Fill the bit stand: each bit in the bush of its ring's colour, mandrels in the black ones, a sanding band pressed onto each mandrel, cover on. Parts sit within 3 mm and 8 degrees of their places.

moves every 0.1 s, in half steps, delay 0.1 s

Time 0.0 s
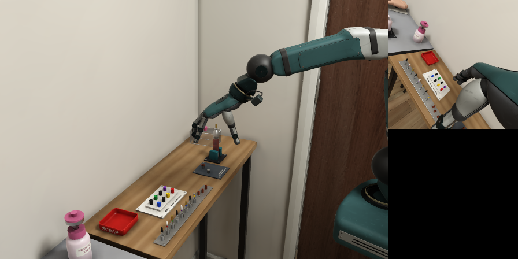C523 R512607496500600499401500513096t515488623i521606624m504606625e628539487

hold
Rm500498500
Ri498500500m500481499
Ri496500500m500456485
Ri495500500m501445462
Rm502459456
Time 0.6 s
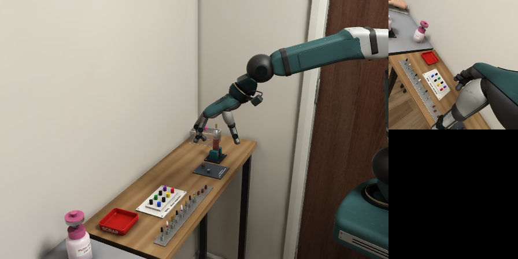C523 R512607496500600499401500513085t515488623i518605624m504572617e628539487

Ri498500500m502483469
hold
Rm500499494
Rt500501500i500499500m500500496
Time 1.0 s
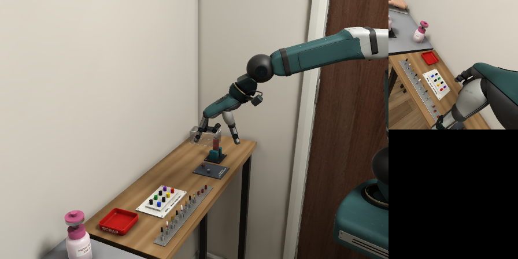C523 R512607496500600499401500513072t515488623i516605624m506544578e628539487

R501504503t500511501i500489501m500500497
R505510506t500515501i500488501
R509532511500502500500t500515501i500485501
R512562518500504500500t500513500i500486500
